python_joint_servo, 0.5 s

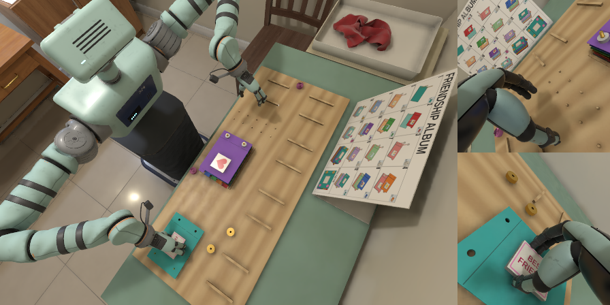R joints 82 103 -72 128 76 -59 79, 519 -328 812, 0 0 -100, 100 0 0, 46, tips 13 12 105, 18 70 106, 3 70 105. L joints 139 93 -112 138 90 -74 100, 492 228 894, 0 0 -100, -100 0 0, 64, tips 13 -1 105, 18 -77 106, 4 -78 105. Torso joints 102. Base. Camera 739 -164 1551, -29 24 -93, 84 53 -13
right.servo_j([1.438, 1.794, -1.256, 2.242, 1.334, -1.034, 1.373])
right.gripper.move(0.046)
right.move_thumb(0.013, 0.012, 0.105)
right.move_index(0.018, 0.070, 0.106)
right.move_middle(0.003, 0.070, 0.105)
left.servo_j([2.420, 1.618, -1.952, 2.401, 1.571, -1.298, 1.750])
left.gripper.move(0.064)
left.move_thumb(0.013, -0.001, 0.105)
left.move_index(0.018, -0.077, 0.106)
left.move_middle(0.004, -0.078, 0.105)
torso.move(0.102)
base.move(0.000, 0.000, 0.000)

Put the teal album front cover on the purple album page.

right.servo_j([1.566, 1.665, -1.212, 2.313, 1.447, -1.306, 1.585])
right.gripper.move(0.030)
right.move_thumb(0.014, 0.028, 0.102)
right.move_index(0.018, 0.056, 0.104)
right.move_middle(0.003, 0.063, 0.104)
